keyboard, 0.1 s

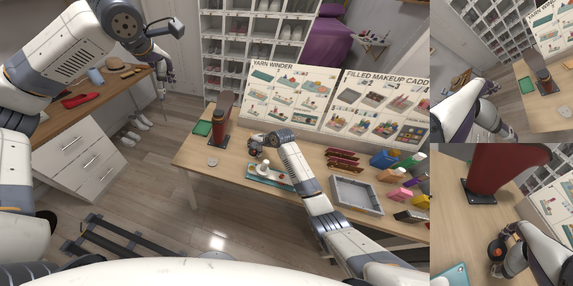R 208 594 479, 0 100 0, -33 0 94, 63, tips 15 7 124, 24 86 125, 6 86 125, -10 40 66, -22 39 59. L -154 227 449, 0 100 0, -7 0 -100, 96, tips 15 12 123, 21 -106 124, 4 -106 125, -13 -107 122, -28 -104 102. Base. Camera 613, 0 74 67, 100 0 0

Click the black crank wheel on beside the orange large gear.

R> x1
